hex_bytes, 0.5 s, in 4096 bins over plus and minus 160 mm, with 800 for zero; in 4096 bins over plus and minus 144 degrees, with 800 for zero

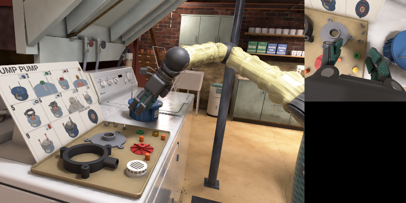R -30 219 786, -51 83 21, 38 0 93, 75. Camera 342, 2 24 97, 100 -7 0

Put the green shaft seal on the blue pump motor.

6E68FAA6D8098047F554C
